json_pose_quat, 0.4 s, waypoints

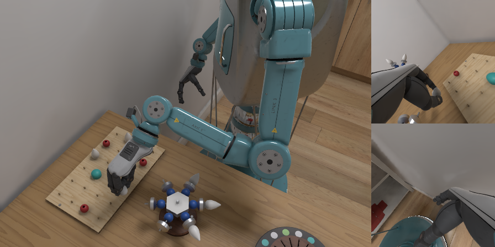R 195 -227 562, -16 77 -61, 78 -28 -56, 96, tips 15 -12 123, 21 106 124, 4 106 125. L 446 384 847, 14 19 -97, -64 -74 -24, 9, tips 15 -29 124, 15 -61 126, 7 -45 63. Base. Camera 333 858 1598, -7 -67 -74, -99 10 0
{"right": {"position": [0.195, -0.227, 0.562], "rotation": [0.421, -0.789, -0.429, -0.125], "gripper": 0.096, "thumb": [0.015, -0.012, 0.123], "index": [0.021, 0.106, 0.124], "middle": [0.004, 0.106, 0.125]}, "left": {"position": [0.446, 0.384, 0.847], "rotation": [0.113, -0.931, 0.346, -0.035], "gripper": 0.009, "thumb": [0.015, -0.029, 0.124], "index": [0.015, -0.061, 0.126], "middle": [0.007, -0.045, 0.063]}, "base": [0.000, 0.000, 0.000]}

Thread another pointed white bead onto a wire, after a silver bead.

{"left": {"position": [0.413, 0.367, 0.850], "rotation": [0.187, -0.897, 0.391, 0.088], "gripper": 0.000, "thumb": [0.016, -0.040, 0.122], "index": [0.017, -0.050, 0.122]}}
